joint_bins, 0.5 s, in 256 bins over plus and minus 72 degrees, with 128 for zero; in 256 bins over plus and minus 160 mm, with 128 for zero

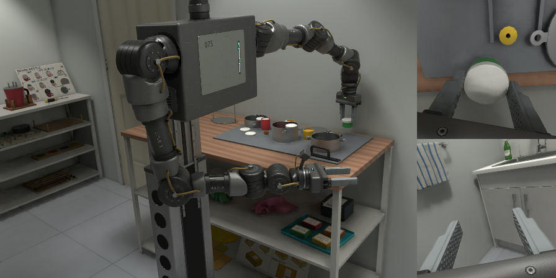R joints -1 -5 -46 92 9 -4 -5, 476 138 932, 80 60 0, 60 -80 0, 64. L joints 61 89 -113 49 -46 30 135, 177 850 887, 0 1 -100, -95 30 0, 53. Torso joints 828. Base. Camera 898 -939 1438, -64 70 -32, 76 65 -7

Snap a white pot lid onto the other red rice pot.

128 128 128 128 128 128 128 149 128 128 128 128 128 129 128 95 128 128 128 128
